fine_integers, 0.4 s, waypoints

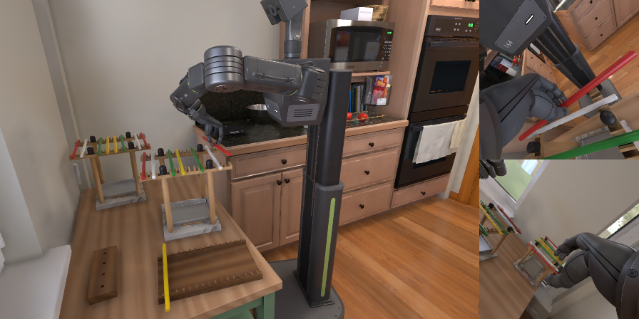R 392 -391 491, 34 19 -92, 81 44 39, 38, tips 12 13 105, 20 64 106, 5 65 106, -8 34 56, -18 33 50. L 361 65 326, -1 1 -100, 95 31 -1, 7, tips 13 -29 105, 21 -48 106, 5 -49 105, -9 -36 47, -18 -35 43. Base. Camera 423 1023 614, -15 -93 -35, -99 17 -2
39192,-39071,49092,14804,24899,5017,3850,1208,1338,10467,2046,6435,10594,545,6461,10553,-803,3395,5564,-1762,3253,5020,36131,6495,32643,-18375,-25365,2,687,1311,-2921,10475,2087,-4815,10562,513,-4921,10465,-865,-3602,4706,-1836,-3516,4316,0,0,0

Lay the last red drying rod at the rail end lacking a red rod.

39192,-39092,49086,14790,24897,5021,3839,1219,1296,10469,2044,6392,10595,542,6467,10550,-804,3397,5574,-1742,3255,5026,33592,1560,30001,-20586,-23709,-20,0,1645,-4631,9869,1854,-3873,10195,470,-4261,10174,-893,-3550,4674,-1785,-3435,4379,-2,8,-2
